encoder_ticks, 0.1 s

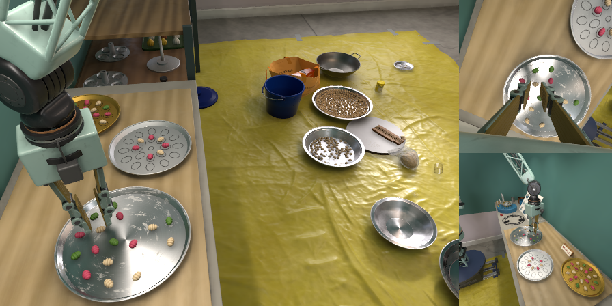R joints -63 52 91 -1 36 44, 418 768 67, 1 0 -100, 34 -94 0, 28. Torso joints 147. Camera -53 538 658, 73 -8 -68, -11 -99 0
1326,2645,3082,2037,2463,2554,28,147

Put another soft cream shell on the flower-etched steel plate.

1329,2645,3081,2046,2464,2547,28,147
